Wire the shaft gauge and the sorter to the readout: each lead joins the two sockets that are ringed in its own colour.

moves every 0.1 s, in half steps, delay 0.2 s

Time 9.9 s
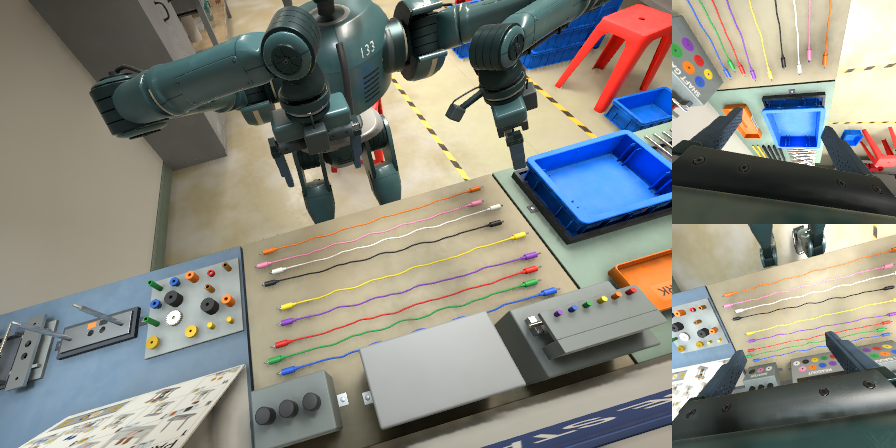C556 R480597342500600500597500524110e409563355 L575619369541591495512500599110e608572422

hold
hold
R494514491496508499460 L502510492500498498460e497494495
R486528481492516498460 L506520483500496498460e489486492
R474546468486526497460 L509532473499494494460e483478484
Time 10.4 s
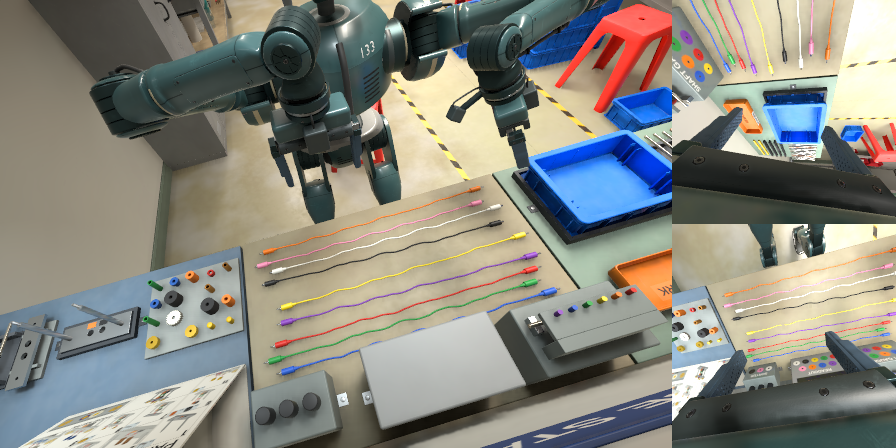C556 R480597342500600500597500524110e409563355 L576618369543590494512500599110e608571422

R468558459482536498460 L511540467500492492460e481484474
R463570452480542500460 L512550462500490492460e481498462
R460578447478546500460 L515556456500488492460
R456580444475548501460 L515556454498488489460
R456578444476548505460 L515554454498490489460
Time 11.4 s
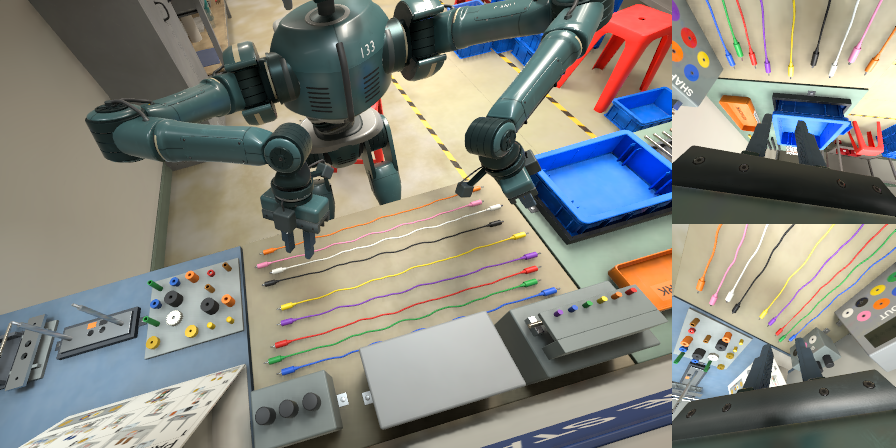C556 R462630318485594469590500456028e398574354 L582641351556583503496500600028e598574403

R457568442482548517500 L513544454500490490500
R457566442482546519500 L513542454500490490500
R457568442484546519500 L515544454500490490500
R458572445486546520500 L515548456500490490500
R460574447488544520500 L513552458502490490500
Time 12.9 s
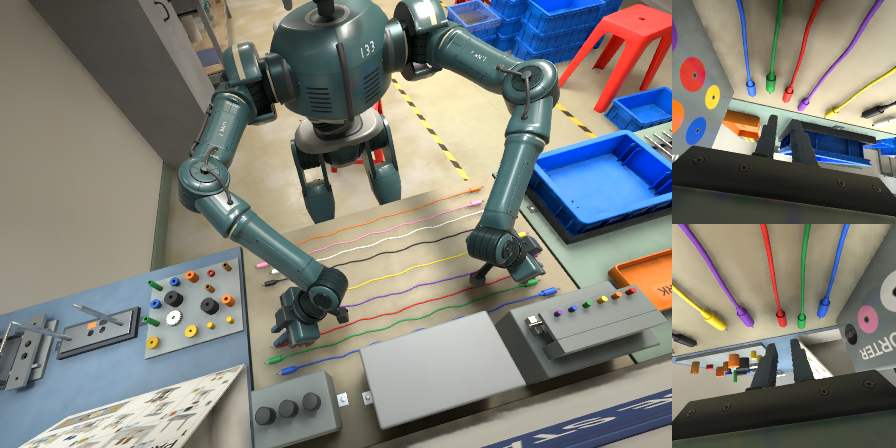C556 R441670291434572480528500404020e424598343 L590670329567572517476500597019e578596381

R501518496502508500500 L514522503
R501524496502506500500 L512530502
R500532498500504500500 L508538502
R500536498 L504544501502500498500
R502534500 L500540500
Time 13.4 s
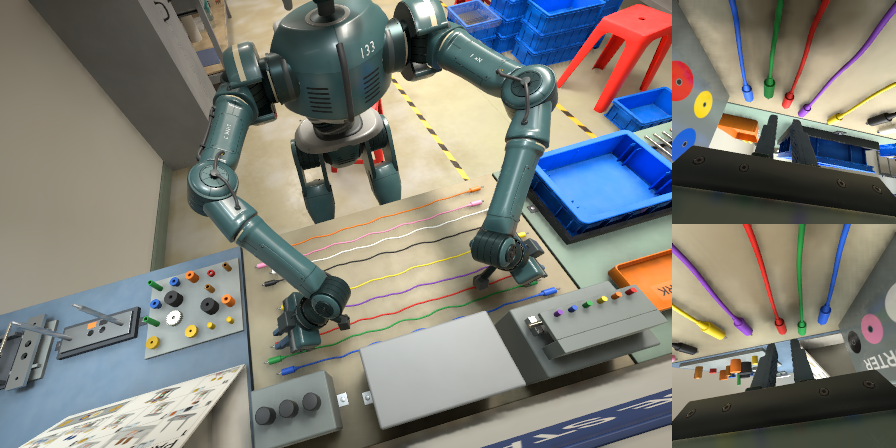C556 R441674290433572484524501403020e426601343 L593675329567572517475500597019e578599381

R500526500 L498530498500500500500
R500518500 L500518498
R500512500 L500512500
hold
hold
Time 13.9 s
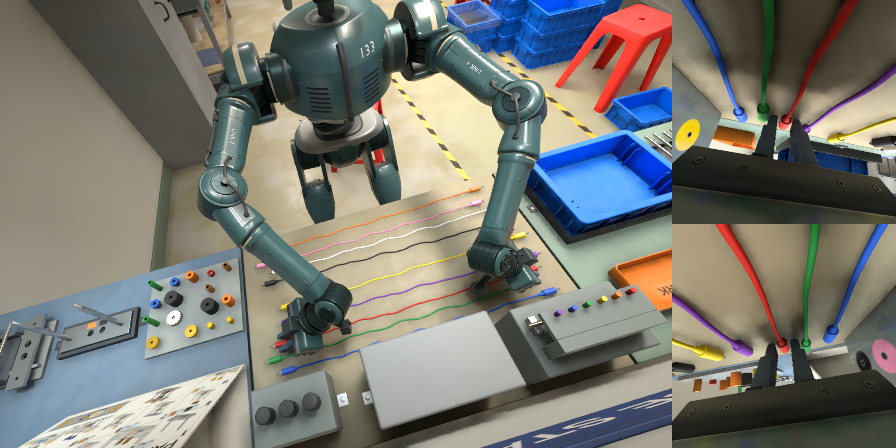C556 R441681290432572484523500403020e429606343 L593683329567572518475500597019e576605380

R500502500500500500480 L500504500500500500481
hold
hold
L500504498
hold
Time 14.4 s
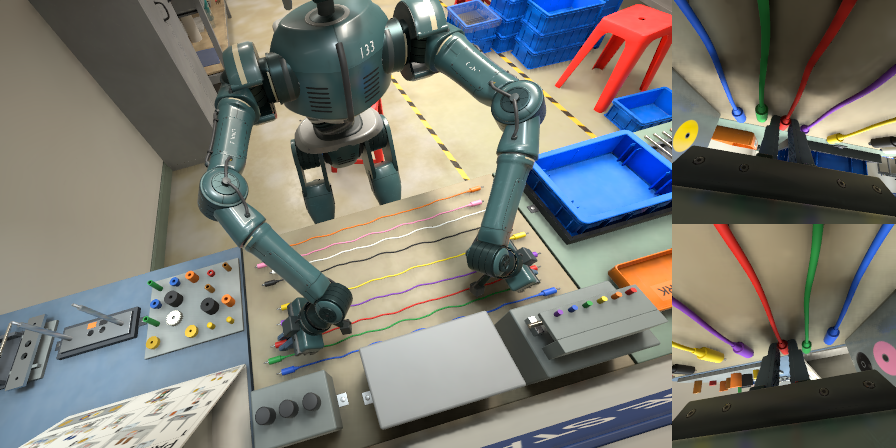C556 R441682290432572484523500403013e429607343 L593683329568571518474499597012e576605380

hold
R506484501502494500500 L498486498500506502500
R513464505502486500500 L496466497500514502500
R533442511500474500500 L494442501500526500500
R553434521500466500500 L489434504500536500500
R576436528500458500500 L485434503500542500500e547450532
R591442533500454500500 L485440503500546500500e549458539
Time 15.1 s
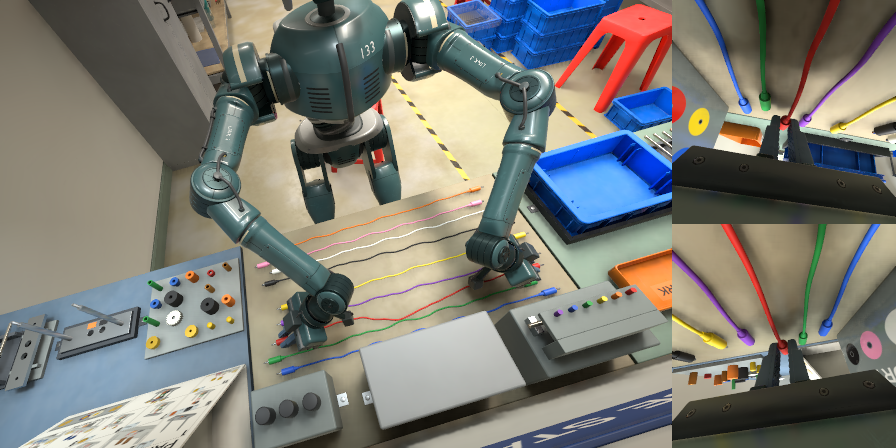C556 R444675291434572477533500406013e427601343 L592677329569572511484499599012e580599382

R603452535500452500500 L484446501500548498500e545462540
R609458536500452500500 L484454501500548498500e536462536
R613468535500452500500 L484464499500548498500
R616472534500452498500 L484472499500548500500
R618480532500452498500 L484480497500548500500
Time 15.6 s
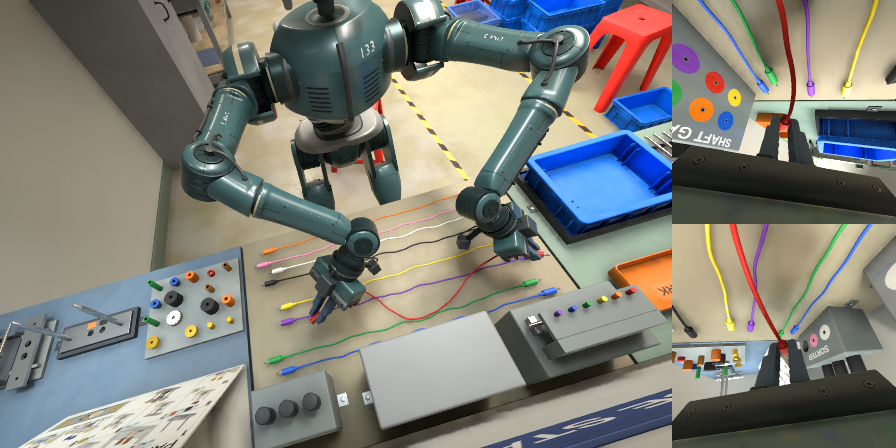C556 R471660300451572451571500430013e433588344 L587661330567571479530500595012e593585393

R618486530500452500500 L485486493502548500500e540502543
R623494525500450500500 L486494489502548500500e540512543
R626500521500450498500 L487504485500550500500e531510537
R625514515500448498500 L486516479498552500500
R623524509500446498500 L487528473500552500500
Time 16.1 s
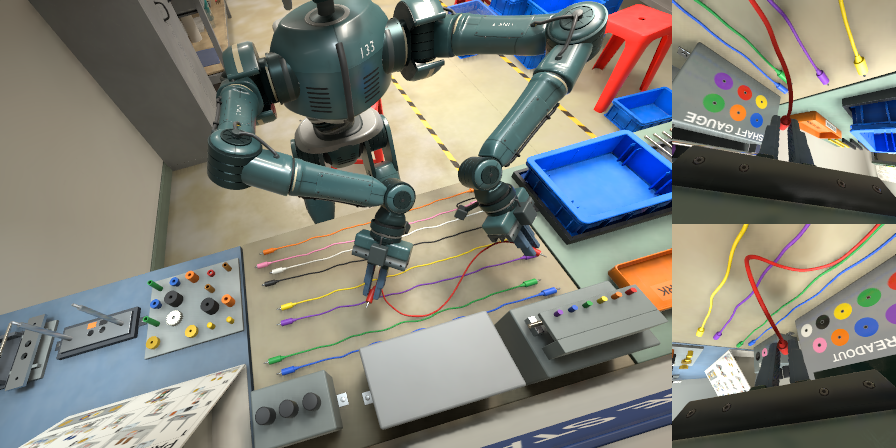C556 R499656307474572435593501463013e445586345 L584657328553572455564500576012e600584401

R611540494500448500500 L493546466502552500500e520536520
R593552482500450498500 L498556459500550500500e521546518
R566558468500458498500 L503558454500542500500e509546504
R540552461498470498500 L507550455500530500500e499542494
R520538461498482500500e506528501 L506536460500516500500e494534489
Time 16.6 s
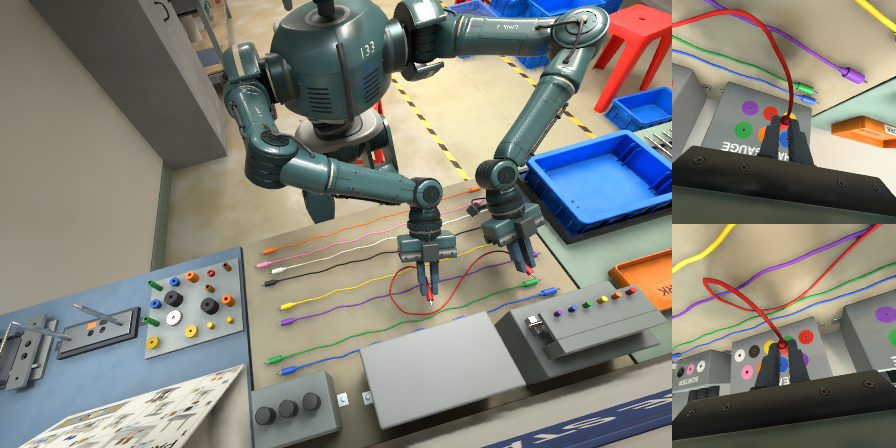C556 R531665307508572431599500512013e459595349 L581667320525571435593500536012e606593408

R508522469500492500500 L508520471498506500500e493522486
R504504482 L504506482498502500500
hold
hold
R498500500
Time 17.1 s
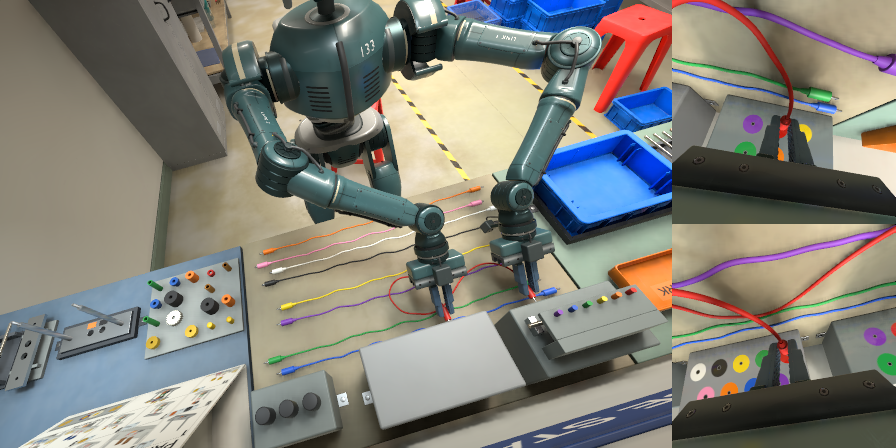C556 R535672299516572432597500523013e460599349 L583674312518571432597500525012e605597405

hold
hold
R500500498
R502500492 L500500498
R502500488 L501498494
R502500488 L500498492
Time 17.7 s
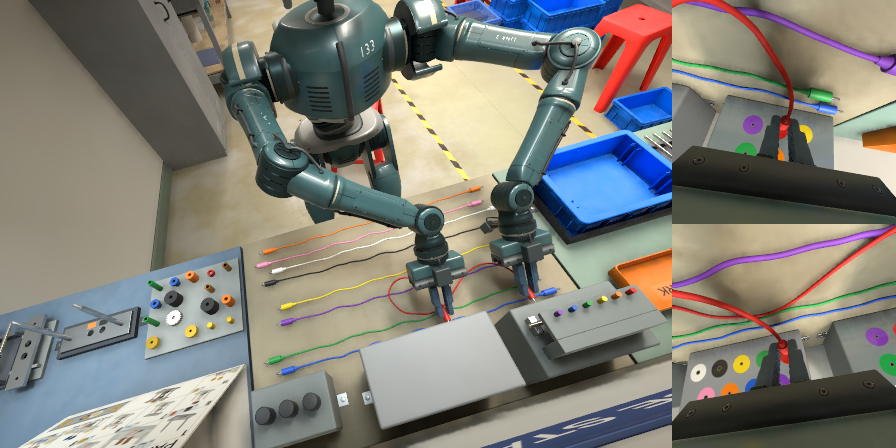C556 R535672299516572432597500523013e460599349 L583674312518571432597500525012e605598405

R502500488 L499498494500500502500
R502500488 L499500494
R502500488 L502500492
R502500488 L502500490
R502500488 L502500490
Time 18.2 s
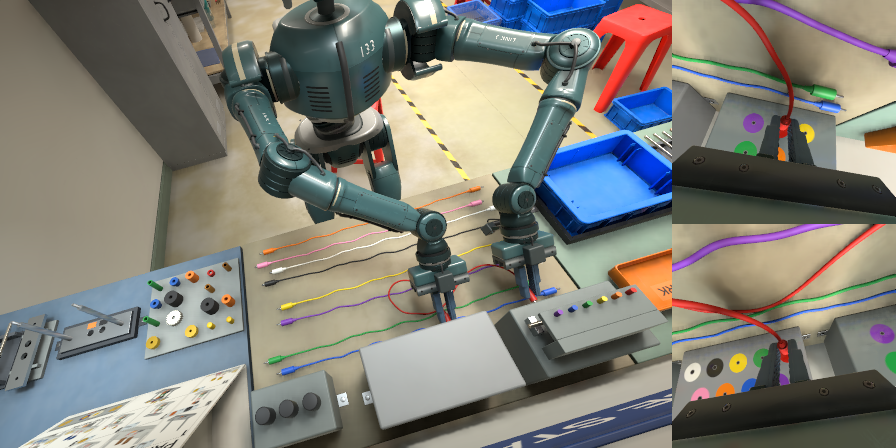C556 R536672296516572432597500523013e461600349 L583674310518571432597500525012e604597404

R502500488 L502500488
R503498486 L502500488
R503498484498500500500 L504498489
R504498482496500497500 L505498485
R504498480 L506498481
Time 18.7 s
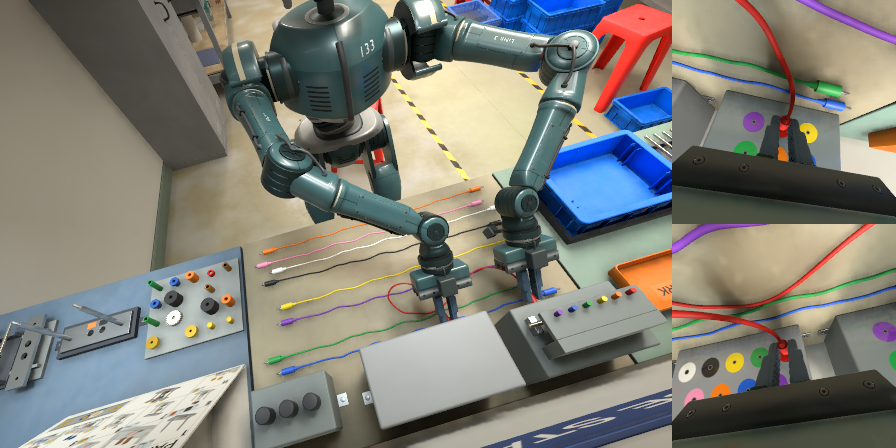C556 R536672294516573433597500523013e462601350 L583674308517572432597500525012e603598403

R504498478496500499500 L506498481496500499500
R505498475 L506498479
R506496471494500499500 L507498475
R506496469 L508496473
R507496467493500496500 L508496469495500497500
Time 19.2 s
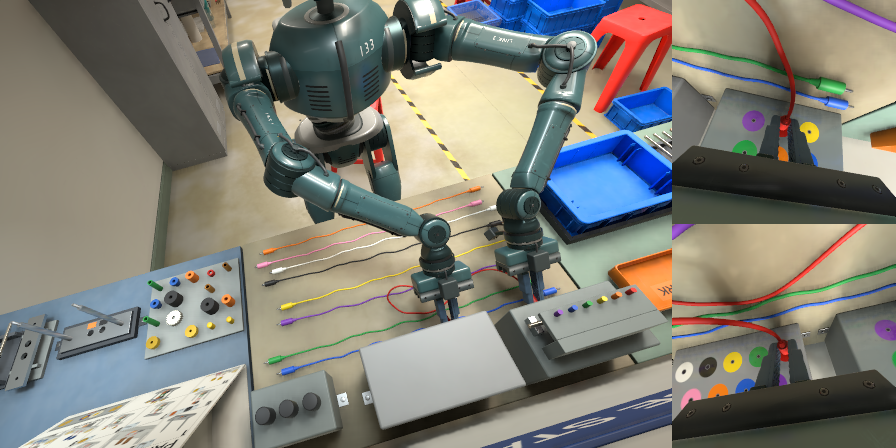C556 R537672292515572433597500523013e463603351 L583674306517572433597501525012e602598401

R507494467 L508496469493500496500
R508494461 L509496467
R509494457491500496500 L510494461492502498500
R503508495500500500500 L501508494502500500500
hold
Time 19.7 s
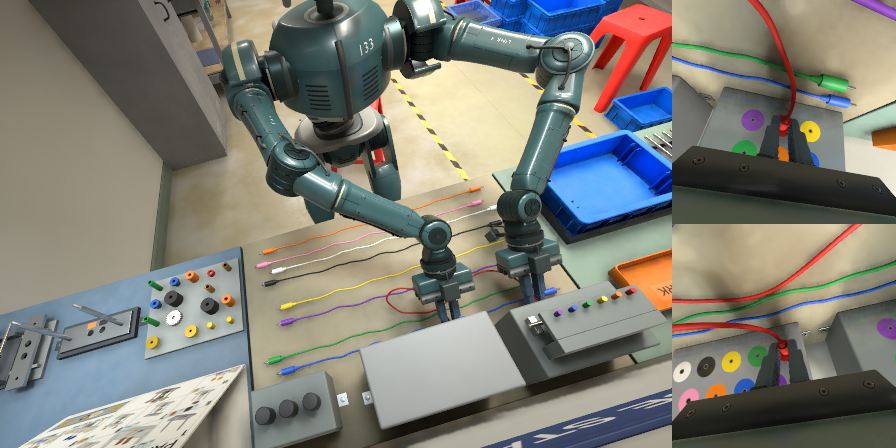C556 R537672292515573433597500522013e464603351 L584674306518572433597500525012e601598400

L501508494
hold
hold
R502506492
R501506494502500500510 L502508492500500500510
R501506496502500500507 L501508496500500500507
